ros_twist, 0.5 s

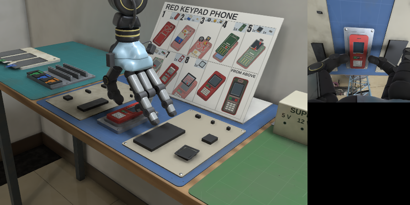R 667 -210 42, -1 -2 -100, -32 -95 2, 50, tips 0 -38 160, 30 123 159, 0 36 162, -30 120 161. Camera -11 -569 398, 84 36 -41, 40 -92 3

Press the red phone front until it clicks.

twist: {linear: {x: 0.000, y: 0.001, z: 0.003}, angular: {x: 0.01, y: -0.01, z: 0.00}}
gripper: {position: 0.046}
thumb: {thumb_x: 0.000, thumb_y: 0.007, thumb_z: -0.005}
index: {index_x: 0.000, index_y: 0.002, index_z: -0.002}
middle: {middle_x: 0.000, middle_y: -0.006, middle_z: -0.005}
ring: {ring_x: 0.000, ring_y: 0.002, ring_z: -0.002}
